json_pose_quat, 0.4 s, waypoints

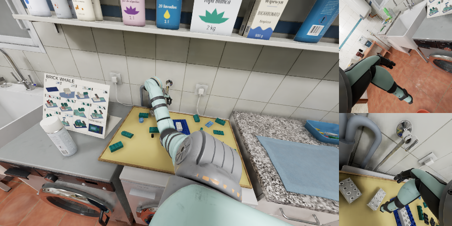R 348 -696 966, 1 0 -100, -39 -92 0, 72, tips 13 -3 104, 20 82 106, 5 82 105. L 541 148 1095, 0 0 -100, -100 0 0, 81, tips 13 10 103, 18 -89 104, 3 -90 105. Base. Head -66 36. Camera 71 -81 1432, 28 -74 -61, -91 -41 7
{"right": {"position": [0.348, -0.696, 0.966], "rotation": [0.001, -0.981, 0.196, -0.007], "gripper": 0.072, "thumb": [0.013, -0.003, 0.104], "index": [0.020, 0.082, 0.106], "middle": [0.005, 0.082, 0.105]}, "left": {"position": [0.541, 0.148, 1.095], "rotation": [0.000, 0.707, -0.707, -0.001], "gripper": 0.081, "thumb": [0.013, 0.010, 0.103], "index": [0.018, -0.089, 0.104], "middle": [0.003, -0.090, 0.105]}, "base": [0.000, 0.000, 0.000], "head": [-1.150, 0.629]}

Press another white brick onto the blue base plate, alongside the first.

{"right": {"position": [0.343, -0.695, 0.963], "rotation": [0.002, -0.978, 0.209, 0.000], "thumb": [0.013, -0.004, 0.104], "index": [0.021, 0.081, 0.106], "middle": [0.005, 0.081, 0.106]}, "left": {"rotation": [0.001, 0.707, -0.707, -0.001]}}
